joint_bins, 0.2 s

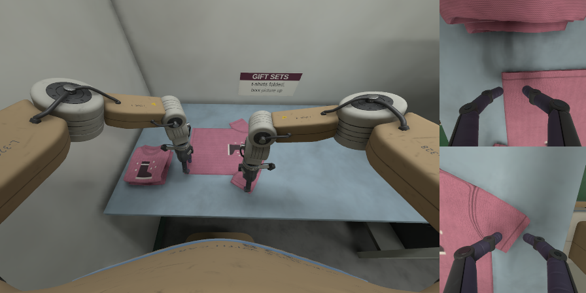R joints 82 7 -109 88 -70 -8 -8, 355 -107 44, 0 0 -100, -100 2 0, 36, tips 0 -27 146, 0 26 147. L joints 87 5 -120 68 -60 8 -25, 435 141 44, 0 0 -100, 100 -2 0, 33, tips 0 25 146, 0 -24 147. Torso joints 560. Base. Head 0 52. Camera 94 0 622, 61 0 -79, 0 -100 0

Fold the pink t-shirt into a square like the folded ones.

126 128 127 126 130 127 126 73 128 128 128 128 128 128 126 127 127 124 129 128 127 66 128 128 128 128 128 128 128 128 128 128 128 128
